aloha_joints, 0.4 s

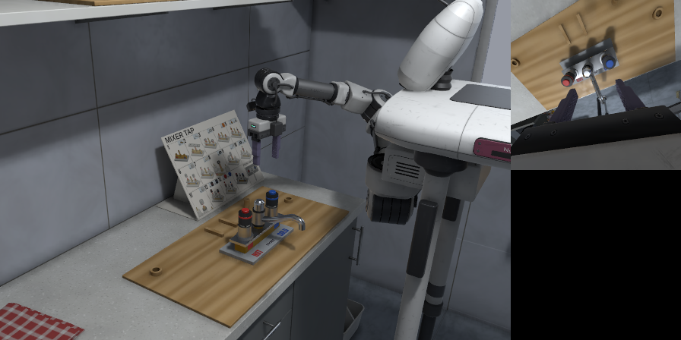R joints 68 113 -65 113 -59 102 65, 621 -25 279, 0 0 -100, -18 -98 0, 70. Torso joints 596. Base. Camera -73 1123 801, 50 -78 -39, -84 -55 3
[1.179, 1.964, -1.129, 1.978, -1.024, 1.787, 1.133, 0.64, 0.596, 0.000, 0.000, 0.000]

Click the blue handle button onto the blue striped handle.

done
